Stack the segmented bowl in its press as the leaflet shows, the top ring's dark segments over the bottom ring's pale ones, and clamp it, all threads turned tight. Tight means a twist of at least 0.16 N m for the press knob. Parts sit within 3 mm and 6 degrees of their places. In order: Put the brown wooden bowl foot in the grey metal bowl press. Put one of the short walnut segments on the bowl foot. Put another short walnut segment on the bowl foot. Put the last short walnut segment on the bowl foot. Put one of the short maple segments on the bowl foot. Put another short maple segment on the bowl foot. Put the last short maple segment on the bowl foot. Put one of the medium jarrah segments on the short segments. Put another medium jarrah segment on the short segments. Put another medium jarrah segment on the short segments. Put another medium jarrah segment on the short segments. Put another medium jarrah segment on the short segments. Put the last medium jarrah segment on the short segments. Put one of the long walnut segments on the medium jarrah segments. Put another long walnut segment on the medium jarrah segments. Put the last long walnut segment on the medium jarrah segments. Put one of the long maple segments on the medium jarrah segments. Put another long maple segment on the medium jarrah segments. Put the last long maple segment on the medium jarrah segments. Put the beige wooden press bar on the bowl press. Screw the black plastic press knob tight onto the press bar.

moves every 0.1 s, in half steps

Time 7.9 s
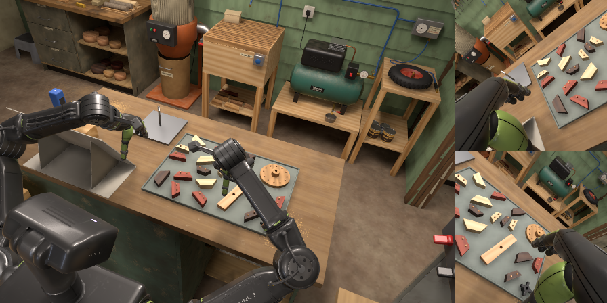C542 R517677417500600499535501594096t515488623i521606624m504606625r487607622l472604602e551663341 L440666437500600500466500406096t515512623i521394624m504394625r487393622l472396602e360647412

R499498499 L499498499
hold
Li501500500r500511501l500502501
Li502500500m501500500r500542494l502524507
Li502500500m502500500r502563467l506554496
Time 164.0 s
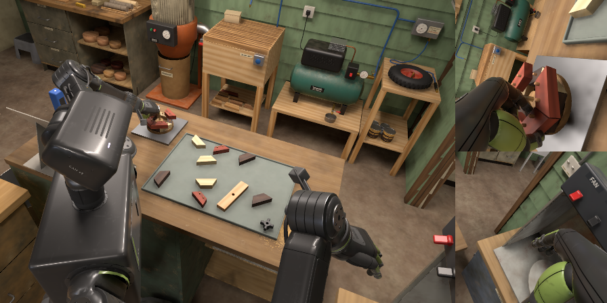C542 R564638329499600500598501519096t515488623i521606624m504606625r487607622l472604602e517625261 L426728549479593532421504439013t515473624i515433625m506455563r490458556l478458551e388631473

L499498499
hold
hold
L500498497
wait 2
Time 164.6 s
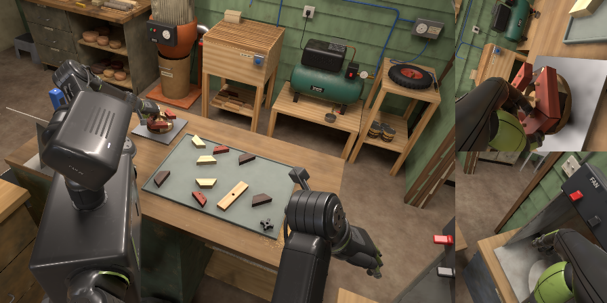C542 R564638329499600500598501519096t515488623i521606624m504606625r487607622l472604602e517625261 L426728549479593532421503439014t515473624i515433625m506455563r490458556l478458551e388631473

Lt501491498i501509498
L497496497t500499500i500501500
Lt500502500i500498500
Lt500504500i500496500
Lt500506500i500495500m500501502r500501502l500501501
Li500495500m500501506r500501504l500501503
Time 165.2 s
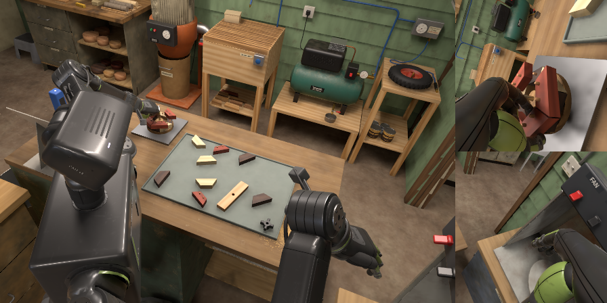C542 R564638329499600500598501519096t515488623i521606624m504606625r487607622l472604602e517625261 L426728549479593532421503439021t515478624i515428625m506456564r490459557l478459551e388631473

Li500497500m500502507l501502506
Lm500501507r500501506
L500498497t500501500m500500505l500500502
Lm500499504r500500504l500500502
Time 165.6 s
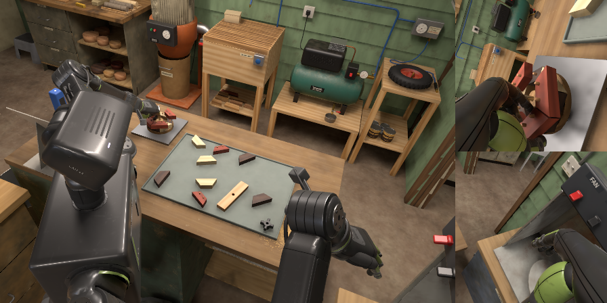C542 R564638329499600500598501519096t515488623i521606624m504606625r487607622l472604602e517625261 L426728549479593532421503439024t515480624i515426625m506457572r490460564l478460556e388631472

L500496497r500500502
L497492497m500500501r500500502l501501503
L497480497l501500502
L500466497
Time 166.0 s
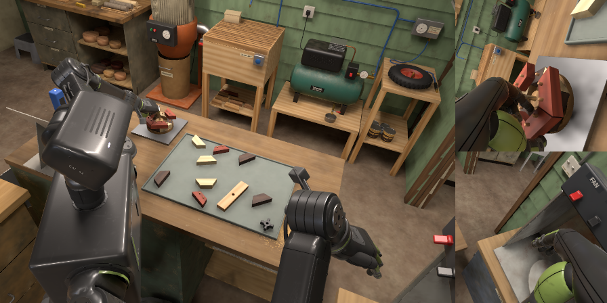C542 R564638329499600500598501519096t515488623i521606624m504606625r487607622l472604602e517625261 L425725549479593532421503439024t515480624i515426625m506456574r490460566l479461559e388629472

L502450496500498500500
L509440492499494499500t500499500i500501500
L540448478493482493500t501495499i501506499m500500499r500500499l500500499e520454492
L573464464490468487500t500499500i500501500m500500501r500500501l500501500e518474499
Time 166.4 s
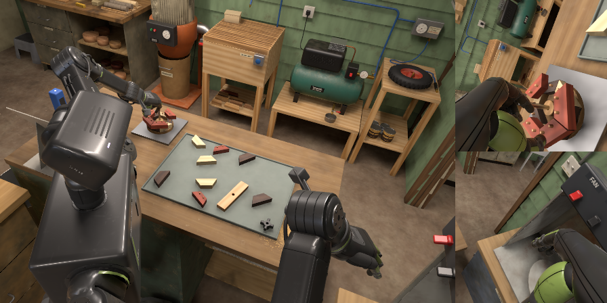C542 R564638329499600500598501519096t515488623i521606624m504606625r487607622l472604602e517625261 L431715545480594527428504431020t515478624i515429625m507456573r490460566l479461559e392619470

L596482456486460483500m500500501r500500501l500500501e514498509
L606492455486454480500t500502501l500500501e509524519
L612502452488452478500e513544529
L612506455491452479500r500500499e523554536
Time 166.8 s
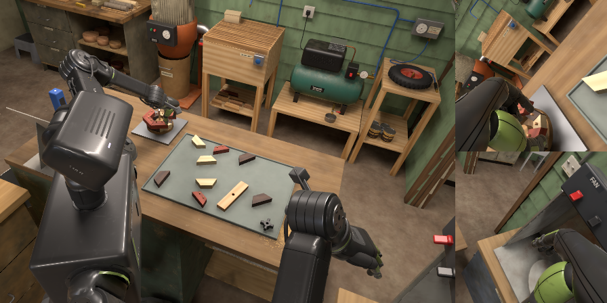C542 R564638329499600500598501519096t515488623i521606624m504606625r487607622l472604602e517625261 L455714535488598512456505410023t515480624i515427625m507457574r490460567l479461560e394623474

L612508458492454477500
L613512459496454476500
L611516461499454476500
L611522464499454476500
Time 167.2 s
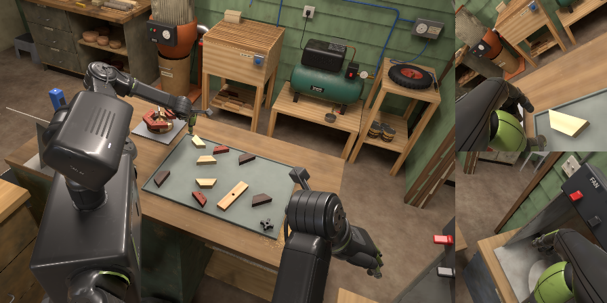C542 R564638329499600500598501519096t515488623i521606624m504606625r487607622l472604602e517625261 L480717527502600507490508401023t515480625i515427625m507457574r490460566l479461560e405637483

L608526469501454475500
L604530470503456477500
L588534474505462482500
L570536478505468485500
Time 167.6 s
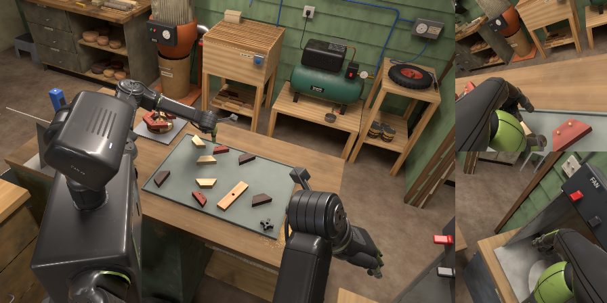C542 R564638329499600500598501519096t515488623i521606624m504606625r487607622l472604602e517625261 L502725522515598512522508403023t515480625i515427625m507457574r490460566l479461560e425654489

L549536484505478487500
L527532491503486492500
L510520496
hold
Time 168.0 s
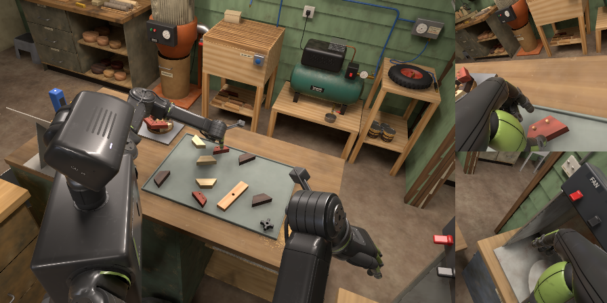C542 R564638329499600500598501519096t515488623i521606624m504606625r487607622l472604602e517625261 L508731520519597515532509406023t515480625i515427625m507457574r490460566l479461560e433661489

hold
hold
L497514497
L496532496
L496538496
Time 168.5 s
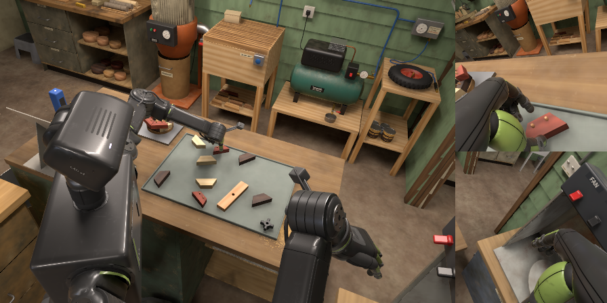C542 R564638329499600500598501519096t515488623i521606624m504606625r487607622l472604602e517625261 L507733520518597515531509405023t515480625i515427625m507457574r490460566l479461560e434663489

L497532497t500494500i500505500
L497518497
L500504497t500494500i500505500
Lt500495500i500505500
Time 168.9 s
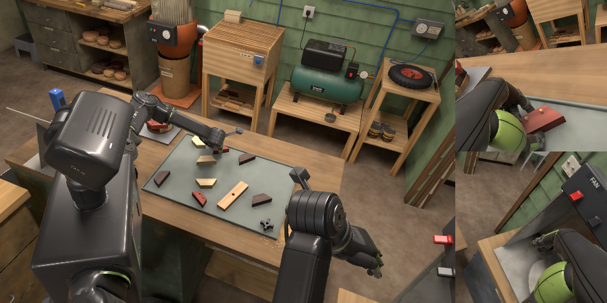C542 R564638329499600500598501519096t515488623i521606624m504606625r487607622l472604602e517625261 L507740520519597515531509405015t515474625i515431626m507457574r490460566l479461560e435665489

Lt500499500i500501500
Lt501493498i501507498m500500499r500500499l500500499
Lt501487496i502514496m500500497r500500497l501500497
L497498497t501483495i502517495
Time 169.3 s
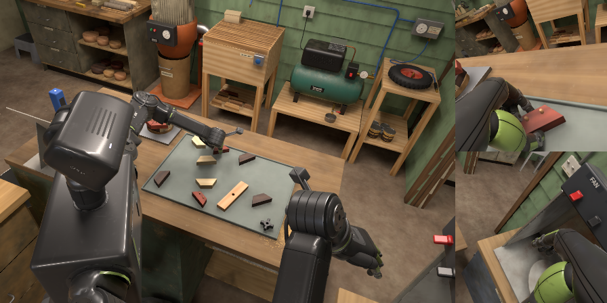C542 R564638329499600500598501519096t515488623i521606624m504606625r487607622l472604602e517625261 L507740520519597515531509405013t515473624i515433625m507456572r490460564l479461558e435665489

L497494497m500500497r500500497l501499497
L497478497t501483495i502517495m500500497r500500497l501500497
L499458499501498499500m500500497r500500497l500500498
L491440503501496499500m500500497r500500497l500500498
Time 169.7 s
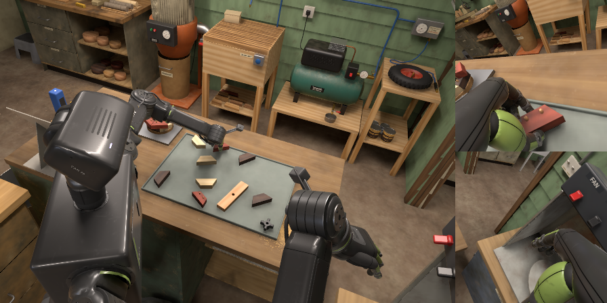C542 R564638329499600500598501519096t515488623i521606624m504606625r487607622l472604602e517625261 L507734520519597516532509406012t515472624i515433625m507456569r490460560l479461555e434663489

L480428511500492500500
L453430528500482500500m500500497r500499497l500499498
L425440546500470500500
L405450557500462500500i503517495m500500497l500499498
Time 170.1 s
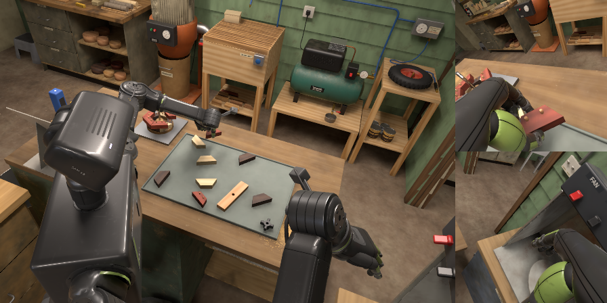C542 R564638329499600500598501519096t515488623i521606624m504606625r487607622l472604602e517625261 L495720528516597519548509413012t515472624i515433625m507456565r490459557l479460553e427656489

L395458561500456500500
L391468559500454500500m500499498r499499499l500499499
L391474556499454501500
L388480553499452501500
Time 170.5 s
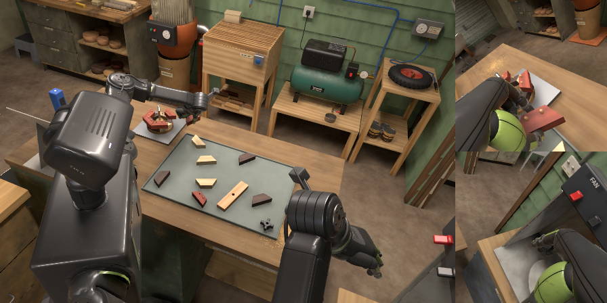C542 R564638329499600500598501519096t515488623i521606624m504606625r487607622l472604602e517625261 L471714542508597522575509434013t515472624i515433625m507455563r490458556l478459551e418648488

L391488548500452500500r500498499
L401500541501456501500
L416514533501462501500
L447528520500474500500
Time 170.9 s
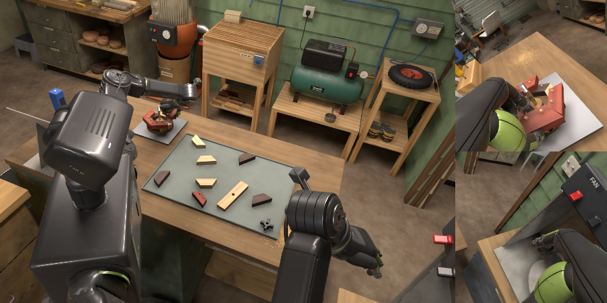C542 R564638329499600500598501519096t515488623i521606624m504606625r487607622l472604602e517625261 L451716550501597524591509460013t515472624i515433625m507455563r490457556l478458551e415645487

L473534509500486500500
L490522501
hold
hold
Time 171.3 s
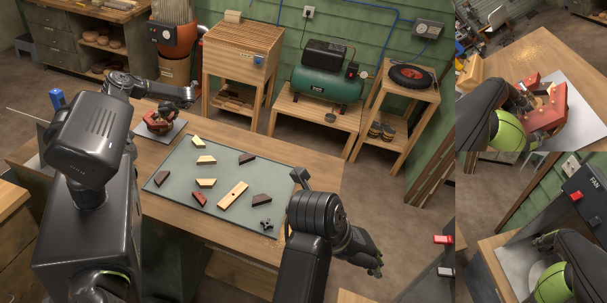C542 R564638329499600500598501519096t515488623i521606624m504606625r487607622l472604602e517625261 L449721551500597524592509463013t515472624i515433625m507455563r490457556l478458551e416646488

L497496497
hold
L496502498501500499500
L496506498502498496500
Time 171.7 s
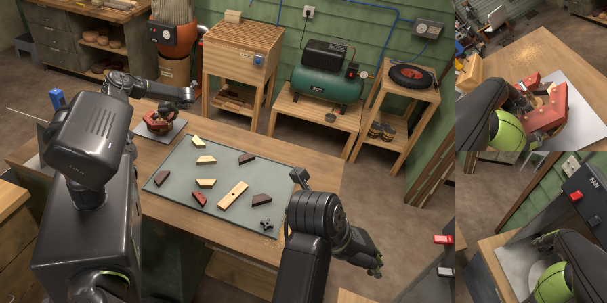C542 R564638329499600500598501519096t515488623i521606624m504606625r487607622l472604602e517625261 L449721551500597524593509463013t515472624i515433625m507455563r490457556l478458551e416646488

L496508498502498493500
L494506500500500492500
L493506498502500493500
L493506498500498494500
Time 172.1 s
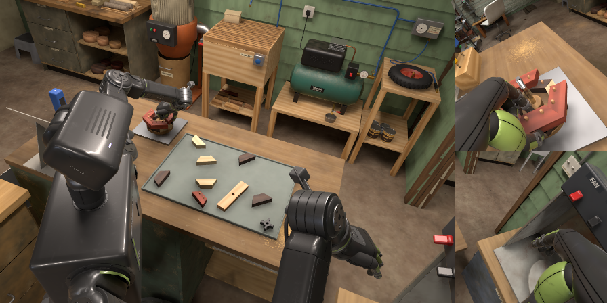C542 R564638329499600500598501519096t515488623i521606624m504606625r487607622l472604602e517625261 L448723552505597525593504464013t515472624i515433625m507455563r490457556l478458551e415645487

L494508500
L493506501500500500500
L494504500
L496502498
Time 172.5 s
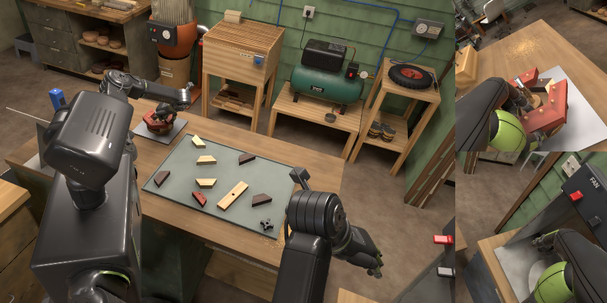C542 R564638329499600500598501519096t515488623i521606624m504606625r487607622l472604602e517625261 L447726552506597525593503464013t515472624i515433625m507455563r490457556l478458551e415645488

L497502497
L497502497
L497504497
L500506497
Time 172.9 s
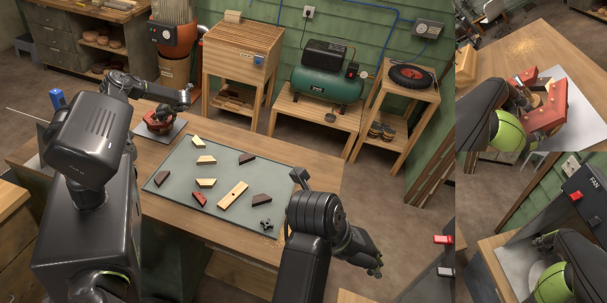C542 R564638329499600500598501519096t515488623i521606624m504606625r487607622l472604602e517625261 L447727552506597525593503464013t515472624i515433625m507455563r490457556l478458551e415646488

L500506497
L499506499
hold
hold
L499500499t502487497i502514497
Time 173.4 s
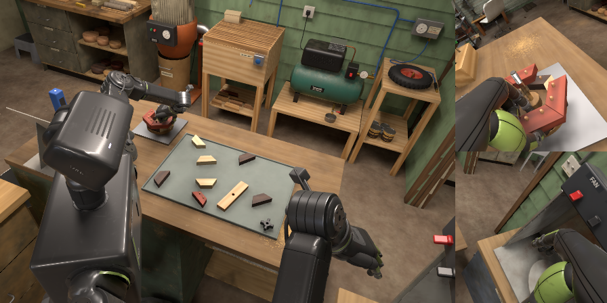C542 R564638329499600500598501519096t515488623i521606624m504606625r487607622l472604602e517625261 L447728552506597525593503464013t515472624i515433625m507455563r490457556l478458551e416646488

Lt501495499i501505499
L500498497t500501500i500499500
Lt500503500i500497500
L499498499t500505500i500496500
Lt500507500i500494500m500501504r500501502l500501503
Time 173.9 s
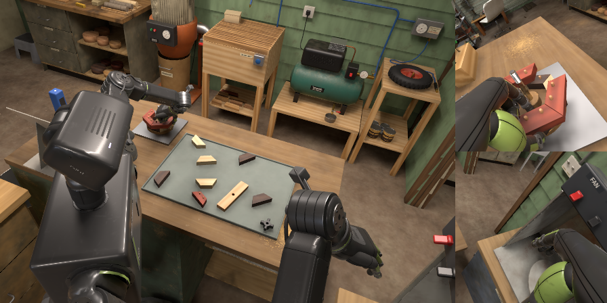C542 R564638330499600500598501519096t515488623i521606624m504606625r487607622l472604602e517625261 L447729552506597524593503464019t515476624i515428625m507455563r490457556l478459551e416646488

Li500496500m500502507r500502506
Li500499500m500501507r500501504l501503504
Lm499500506r500503504l501501504
Lm499499504r500502504l501501504
